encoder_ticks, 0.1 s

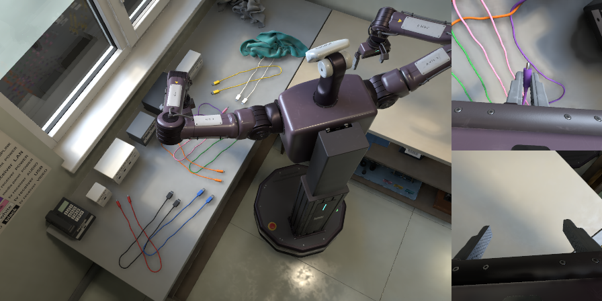R joints 3 120 4 135 -72 26 139, 329 -336 233, 0 0 -100, 0 100 0, 110. L joints -1 105 -17 110 -68 9 24, 359 474 114, 0 0 -100, 100 9 0, 11. Torso joints 707. Base. Camera -542 388 1561, 43 -3 -90, -23 -97 -8
2080,3414,2094,3581,1225,2340,3631,110,2034,3247,1858,3295,1275,2145,2322,11,707,0,0,2048

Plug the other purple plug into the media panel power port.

2081,3414,2094,3581,1225,2340,3631,110,1870,3234,2043,3263,1249,2143,2271,0,707,0,0,2048
